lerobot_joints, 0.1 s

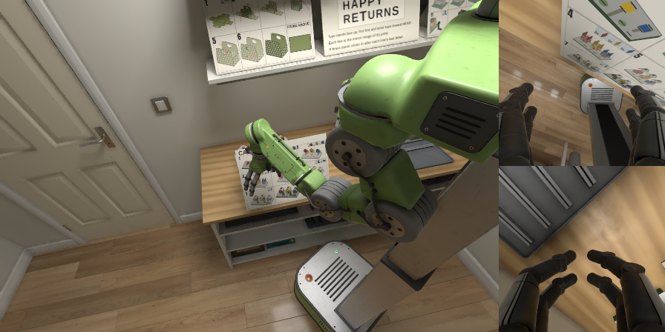R joints 27 5 28 71 134 130 -8, 473 -392 114, 0 2 -100, -41 91 2, 14, tips 18 -15 147, 18 15 147, -18 15 147, -18 -15 146. L joints 4 -43 84 69 56 -143 142, 405 219 219, 0 0 -100, 0 -100 0, 126, tips 18 74 147, 18 -74 147, -18 -74 147, -18 74 147. Torso joints 838. Base. Camera -68 560 932, 59 -36 -73, -60 -79 -10
{"right_j1.pos": 27.0, "right_j2.pos": 4.5, "right_j3.pos": 27.5, "right_j4.pos": 70.9, "right_j5.pos": 134.2, "right_j6.pos": 129.9, "right_j7.pos": -7.7, "right_grip.pos": 11, "right_thumb_x.pos": 18.4, "right_thumb_y.pos": -14.7, "right_thumb_z.pos": 146.8, "right_index_x.pos": 18.4, "right_index_y.pos": 15.3, "right_index_z.pos": 146.6, "right_middle_x.pos": -18.4, "right_middle_y.pos": 14.6, "right_middle_z.pos": 146.5, "right_ring_x.pos": -18.4, "right_ring_y.pos": -14.9, "right_ring_z.pos": 146.2, "left_j1.pos": 4.0, "left_j2.pos": -42.7, "left_j3.pos": 84.5, "left_j4.pos": 68.5, "left_j5.pos": 55.9, "left_j6.pos": -142.6, "left_j7.pos": 141.9, "left_grip.pos": 100, "left_thumb_x.pos": 18.4, "left_thumb_y.pos": 74.0, "left_thumb_z.pos": 146.6, "left_index_x.pos": 18.4, "left_index_y.pos": -74.1, "left_index_z.pos": 146.5, "left_middle_x.pos": -18.4, "left_middle_y.pos": -74.1, "left_middle_z.pos": 146.5, "left_ring_x.pos": -18.4, "left_ring_y.pos": 74.1, "left_ring_z.pos": 146.5, "t1.pos": 837.6, "forward.pos": 0.0, "left.pos": 0.0, "turn_left.pos": 0.0}

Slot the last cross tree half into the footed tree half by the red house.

{"right_j1.pos": 33.7, "right_j2.pos": 4.2, "right_j3.pos": 28.8, "right_j4.pos": 69.2, "right_j5.pos": 134.3, "right_j6.pos": 128.9, "right_j7.pos": -20.9, "right_grip.pos": 11, "right_thumb_x.pos": 18.4, "right_thumb_y.pos": -14.1, "right_thumb_z.pos": 146.3, "right_index_x.pos": 18.4, "right_index_y.pos": 14.9, "right_index_z.pos": 147.2, "right_middle_x.pos": -18.4, "right_middle_y.pos": 14.2, "right_middle_z.pos": 146.5, "right_ring_x.pos": -18.4, "right_ring_y.pos": -14.3, "right_ring_z.pos": 146.1, "left_j1.pos": 3.9, "left_j2.pos": -42.7, "left_j3.pos": 84.5, "left_j4.pos": 68.5, "left_j5.pos": 55.9, "left_j6.pos": -142.6, "left_j7.pos": 142.0, "left_grip.pos": 100, "left_thumb_x.pos": 18.4, "left_thumb_y.pos": 74.0, "left_thumb_z.pos": 146.6, "left_index_x.pos": 18.4, "left_index_y.pos": -74.1, "left_index_z.pos": 146.5, "left_middle_x.pos": -18.4, "left_middle_y.pos": -74.1, "left_middle_z.pos": 146.5, "left_ring_x.pos": -18.4, "left_ring_y.pos": 74.1, "left_ring_z.pos": 146.5, "t1.pos": 837.6, "forward.pos": -0.1, "left.pos": -0.1, "turn_left.pos": 0.0}
